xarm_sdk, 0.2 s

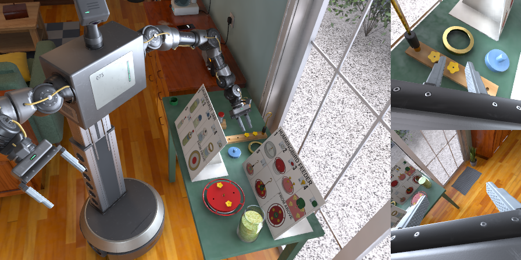R 420 -440 591, 78 17 -60, 15 -98 -9, 110. L 508 543 76, 72 -27 -64, -34 -94 0, 38. Camera 941 -637 1324, -37 57 -73, 80 59 6
right.set_servo_cartesian([419.8, -439.8, 591.0, -171.4, -52.7, 1.7])
right.set_gripper_position(850)
left.set_servo_cartesian([508.1, 542.6, 75.6, 179.7, -49.9, -19.9])
left.set_gripper_position(294)

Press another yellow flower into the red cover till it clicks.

right.set_servo_cartesian([419.7, -439.6, 591.1, -171.4, -52.7, 1.7])
left.set_servo_cartesian([513.3, 541.1, 65.0, 179.7, -49.9, -19.8])
